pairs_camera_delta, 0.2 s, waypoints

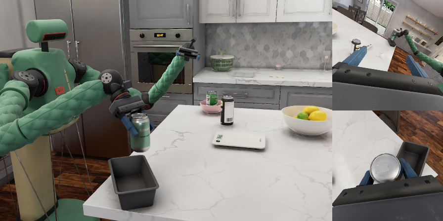R -77 63 1092, 56 78 -28, -67 23 -71, 65. L 125 -310 1890, -5 35 -94, -98 -20 -2, 110. Camera 552, -2 -96 -28

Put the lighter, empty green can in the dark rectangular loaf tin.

R: position x=-17 y=+19 z=-47 rotation rx=-0.5 ry=+2.8 rz=+1.1 grip=-3 | L: position x=+0 y=+0 z=+0 rotation rx=-0.1 ry=+0.0 rz=+0.0
